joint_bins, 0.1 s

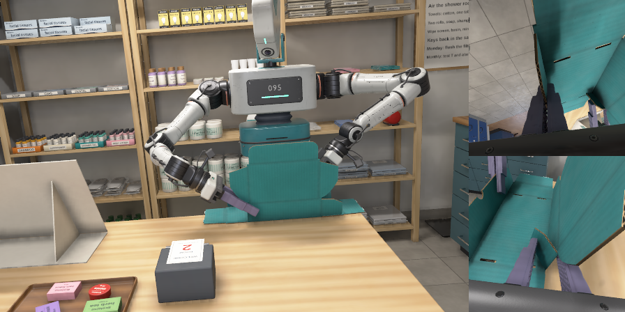R joints 47 40 -48 74 111 -73 103, 526 -122 42, 0 83 -56, 100 0 0, 33. L joints 95 51 -124 123 83 -18 -28, 389 44 33, 15 -69 -70, 98 0 22, 3. Torso joints 404. Base. Camera 1736 -170 497, -97 0 -23, 2 100 -7

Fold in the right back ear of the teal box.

127 128 128 127 128 128 127 66 112 132 146 127 124 119 125 0 130 128 128 128
